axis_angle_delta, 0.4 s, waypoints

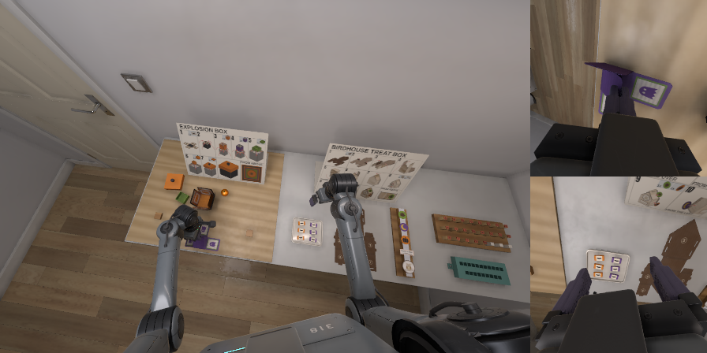R 359 -293 202, 0 0 -100, 0 -100 0, 94. L 338 282 58, -29 11 -95, 89 -33 -31, 4. Base. Camera 215 -11 990, 36 -7 -93, -20 -98 0

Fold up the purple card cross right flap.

right position: 0.0 0.0 0.0
left position: -3.5 1.3 2.3; rotation: -0.35 -0.94 0.00 11.5; gripper: 0.4
base: 0.0 0.0 0.0
